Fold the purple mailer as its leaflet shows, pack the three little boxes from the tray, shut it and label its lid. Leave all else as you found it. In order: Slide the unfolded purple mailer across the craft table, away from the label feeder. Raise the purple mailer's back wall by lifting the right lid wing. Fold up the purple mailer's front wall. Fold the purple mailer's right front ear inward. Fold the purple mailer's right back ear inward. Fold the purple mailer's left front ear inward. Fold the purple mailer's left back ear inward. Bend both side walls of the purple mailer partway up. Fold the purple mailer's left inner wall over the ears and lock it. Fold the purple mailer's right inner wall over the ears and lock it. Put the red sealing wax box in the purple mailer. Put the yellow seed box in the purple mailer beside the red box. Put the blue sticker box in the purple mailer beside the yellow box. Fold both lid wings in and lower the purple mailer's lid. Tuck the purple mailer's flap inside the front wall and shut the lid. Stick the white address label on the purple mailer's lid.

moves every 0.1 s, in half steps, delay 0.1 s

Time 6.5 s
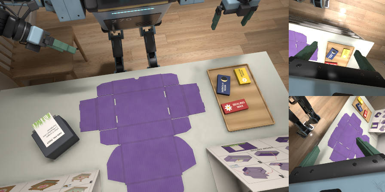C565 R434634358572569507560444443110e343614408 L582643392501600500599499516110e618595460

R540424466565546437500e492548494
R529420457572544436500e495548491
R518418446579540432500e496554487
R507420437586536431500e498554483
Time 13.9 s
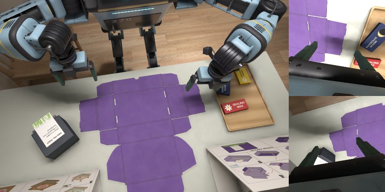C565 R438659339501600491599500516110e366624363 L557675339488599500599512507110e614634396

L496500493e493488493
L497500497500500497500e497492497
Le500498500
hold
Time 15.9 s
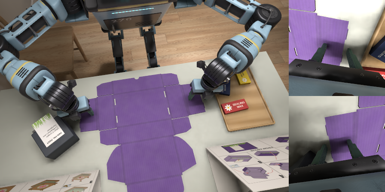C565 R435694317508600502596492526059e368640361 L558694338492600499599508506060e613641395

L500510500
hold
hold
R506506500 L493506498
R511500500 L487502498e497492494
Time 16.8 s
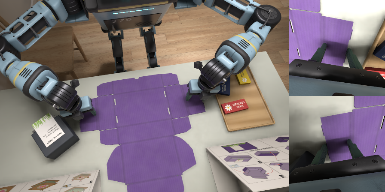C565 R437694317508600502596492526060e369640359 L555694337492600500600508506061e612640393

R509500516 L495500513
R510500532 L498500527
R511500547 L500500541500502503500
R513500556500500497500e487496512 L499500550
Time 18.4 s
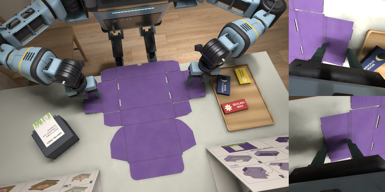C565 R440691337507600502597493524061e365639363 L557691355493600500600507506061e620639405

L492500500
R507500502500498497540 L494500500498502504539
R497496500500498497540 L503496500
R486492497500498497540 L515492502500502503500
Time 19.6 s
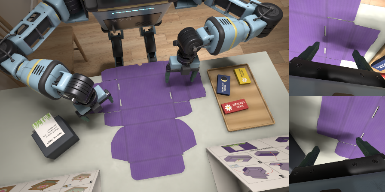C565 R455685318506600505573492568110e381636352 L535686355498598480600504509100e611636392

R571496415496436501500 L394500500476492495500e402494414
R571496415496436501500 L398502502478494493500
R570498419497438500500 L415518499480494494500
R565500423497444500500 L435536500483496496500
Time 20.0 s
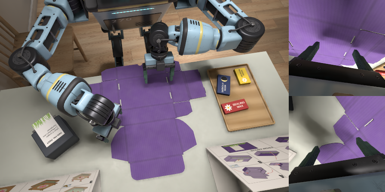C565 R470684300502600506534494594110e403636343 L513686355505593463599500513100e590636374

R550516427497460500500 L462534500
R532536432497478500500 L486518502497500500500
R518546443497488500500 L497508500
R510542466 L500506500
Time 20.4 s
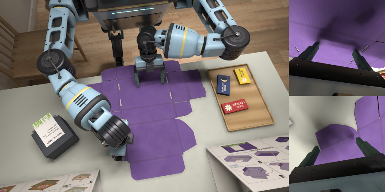C565 R479689286501600505509495599110e426636341 L506692355506591458599500515100e579640368

R502532487 L500506500
R497522497 L500508500
R499512499 L500508500
L500510500
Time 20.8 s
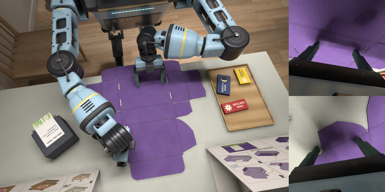C565 R479694283501600504507496600110e432639342 L506693355507591458599500515100e578640368

L500514500
L500516500
R500506500 L500520500
hold
hold
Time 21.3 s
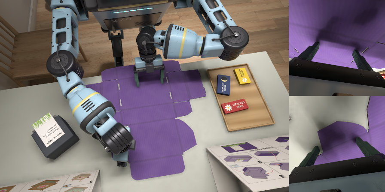C565 R479694283500600503507497600110e432640342 L506693355507590457599499515100e578641368

R500502506e493494498 L500522500
R500500511 L500524500
R498498513
R498498510
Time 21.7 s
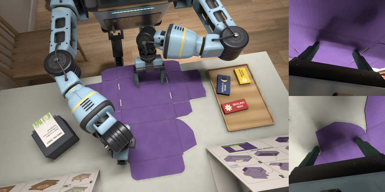C565 R479694285500600504507496600110e430639341 L506693355507590457599499515100e578641368

R500500506
R501500507
R500494506
R501488504503500497500 L501524499
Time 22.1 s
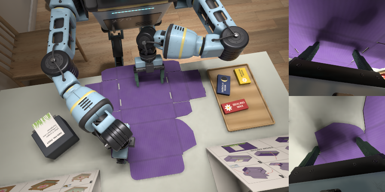C565 R479694285501600503508497600110e428639341 L506693355507590457599499514100e578641368

R501486504502500487500
R503488506501500475500
R501488507500498467500
R503486506500500467500
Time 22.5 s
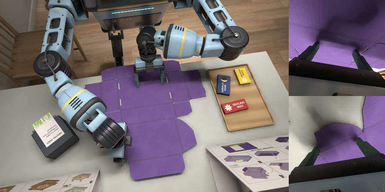C565 R479691285513599502508497600110e422639341 L506693355507590457599500514100e578641368

R504486507500502467500
R507486507500506467500
R508480509504512472500e454508507
R511472512509516481500 Le501508501
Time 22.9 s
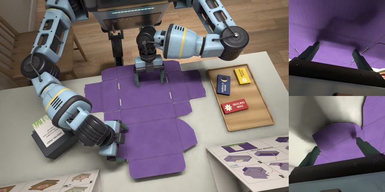C565 R479688286536593499510497599110e409643342 L506693355507590457599499514100e578641368

R508458517517510492500
R502448523527502500500
R497442530534492501500
R493442534540482499500
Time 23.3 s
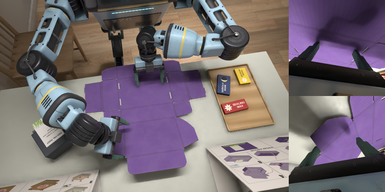C565 R479678288541591508517484597110e407640342 L506693355507590457599499514100e578640368

R488448541541472495500
R484458545539466492500
R481472547532464490500
R481482542525468488500
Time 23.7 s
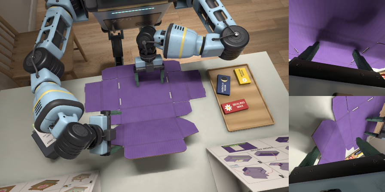C565 R476667296540583538497460592110e416635341 L506693355507590458599499514100e578640368

R488494525514480492500
hold
hold
hold
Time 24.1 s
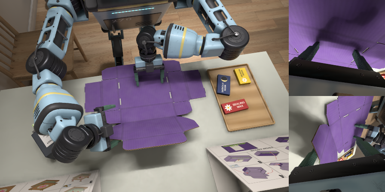C565 R474665300539578549485453587110e418636341 L506693355507590458599499514100e578640368

R500510500489502500460
R499518499477504499460
R497522500473504498460e435512509
R499522499475506496460e440508509
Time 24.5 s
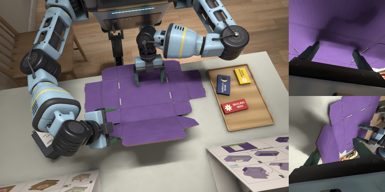C565 R474667301540583539486463592083e412637341 L506693355507590458599499514100e578640368

R499514499485504498460e461508508
R500508497494502500460
R500504497499500499460
R501502499500500500467
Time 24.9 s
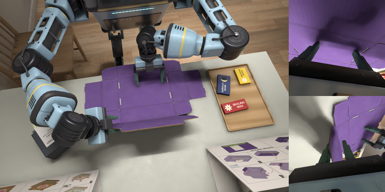C565 R473669301542586530488472595026e404639343 L506693355507590458599499514100e578640368

hold
hold
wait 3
R502502496
R503504494
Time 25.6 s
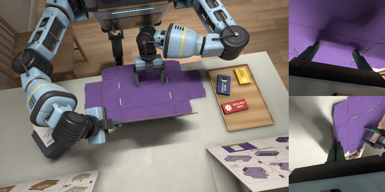C565 R473669301542586531488472595002e404639343 L506693355507590458599499514100e578640368

hold
R502502496
hold
hold
R499488501497500500500 L502524496
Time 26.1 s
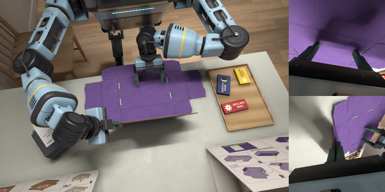C565 R473670301542586531488472595002e405639343 L506693355507590457599499514100e578640368

R498472510496500498500
R496456525493500498500
R494448541490500498500
R491450558486500497500
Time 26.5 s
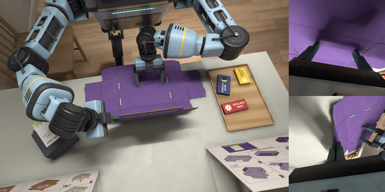C565 R473663304542587526488477596002e401637344 L506693355507590458599499514100e578640368

R489458573482498498500e431486526
R487474586478498496500e425490531
R485488593475498496500e426496535
R485506596472498496500e428506540
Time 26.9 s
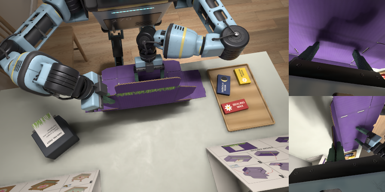C565 R471655320545589509488496599002e386634349 L506693355507590458599499514100e578640368

R485522593472498496500e430508543
R487534583472498496500
R489540565475498496500
R491536544480498496500
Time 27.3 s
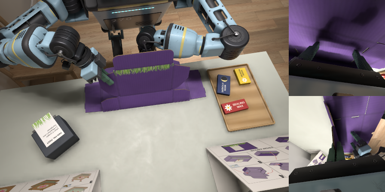C565 R468658339548586485488523596002e372635358 L506693355507590457599499514100e578640368

R495528524489498500500
R499510493508498500500
R503492462528500504500
R507482434541500506500
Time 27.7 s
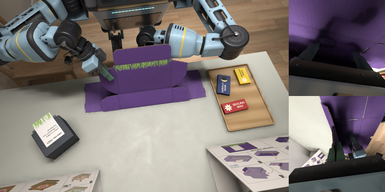C565 R468659342548586482487528595002e368636361 L506693355507590457599499514100e578640368

R509482418548500508500
R511488411549500506500
R510500417545502507500
R510510423541502506500
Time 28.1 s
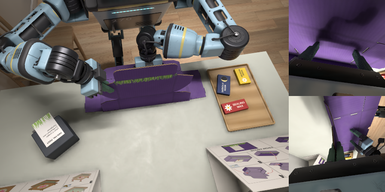C565 R470655326544589511486494599002e380635352 L506693355507590457599499514100e578640368

R510514425541500506500e579494465
R510518431538500506500
R508522438532500506500
R508524444530500505500
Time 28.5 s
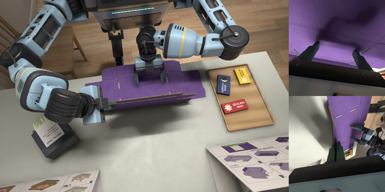C565 R472656312541584536487466593002e396634345 L506693355507590457599499514100e578640367

R507522458522500504500
R504514478
hold
hold
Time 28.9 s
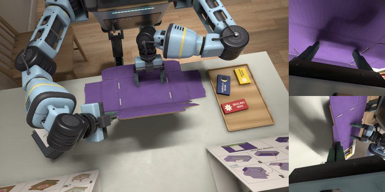C565 R473659305540579546488455588002e409634342 L505693355507590457599499514100e578640367

hold
hold
R500504497501500501524
hold
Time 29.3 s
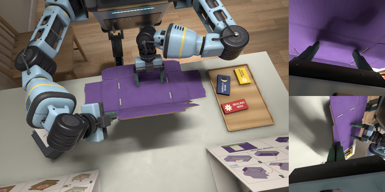C565 R473659305540579546488455588003e409634342 L505693355507590457599499514100e578640368

hold
hold
hold
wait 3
R476498495
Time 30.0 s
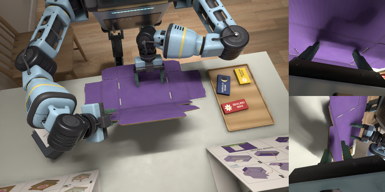C565 R473659305539579546488454588026e410634342 L505693355507590457599499514100e578640368

R430492489
R408494498494500500500 L503512497
R423504522483500499500e398506528 L501490499501498501500
R443510544476500500500e389508539 L503468500500500500500
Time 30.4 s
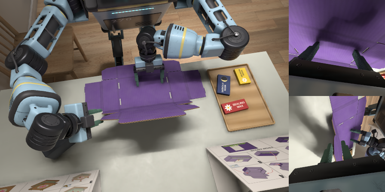C565 R459659305540581544488457590026e401634344 L506693355507591458599499514100e578640368

R462512559472498502500e399508544 L510464491507502502500
R479516569469498502500 L522480480517500504500
R489520573466498501500 L531490469524500505500
R488520579465498500500 L533492465527500505500
